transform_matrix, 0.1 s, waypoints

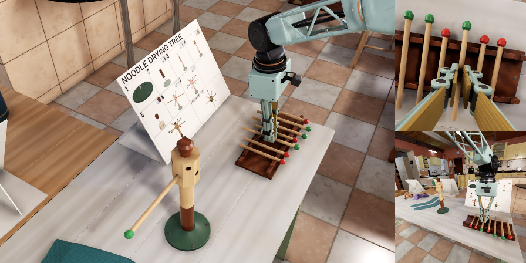R 906 -466 51, -14 0 -99, -3 100 1, 8. Camera 653 400 856, 38 -63 -67, -86 -51 0
matrix: -0.990 -0.027 -0.142 0.906 -0.028 1.000 0.002 -0.466 0.142 0.005 -0.990 0.051; gripper: 0.008

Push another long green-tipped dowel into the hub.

matrix: -0.985 -0.095 -0.147 0.911 -0.096 0.995 -0.001 -0.457 0.146 0.013 -0.989 0.063; gripper: 0.000
